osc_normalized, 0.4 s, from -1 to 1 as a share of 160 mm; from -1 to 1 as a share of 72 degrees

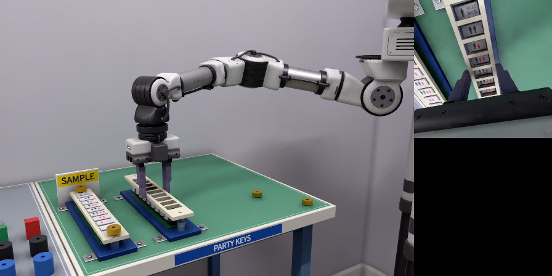R 688 457 875, 0 0 -100, -58 -81 0, 47. Base. Camera 239 1177 1186, 39 -89 -22, -92 -40 -1

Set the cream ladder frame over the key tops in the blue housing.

[0.000, 0.000, -0.045, 0.000, 0.000, 0.000, 0.28, 0.000, 0.000, 0.000]
